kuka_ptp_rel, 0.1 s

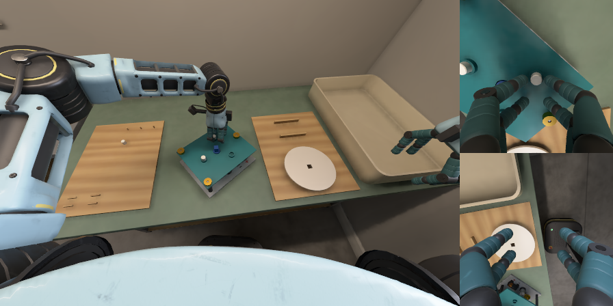R joints 131 102 -105 124 -82 115 24, 315 -422 1038, 0 -1 -100, -100 -1 0, 63, tips 19 -40 131, 19 40 131, -19 40 131, -19 -40 131. L joints 103 21 -111 88 -77 74 55, 493 60 902, 0 0 -100, 99 -13 0, 22, tips 19 19 131, 19 -20 131, -19 -19 131, -19 19 131. Torso joints 662. Base. Camera 123 1 1350, 55 3 -84, 4 -100 0

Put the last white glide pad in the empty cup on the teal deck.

R: GRIP(64.2)
L: PTP_REL {A1 0.89, A2 1.76, A3 0.09, A4 0.97, A5 0.35, A6 0.67, A7 0.47}
L: GRIP(23.9)
L: SET_thumb({thumb_x 0.0, thumb_y 1.1, thumb_z 0.0})
L: SET_index({index_x 0.0, index_y -1.3, index_z 0.0})
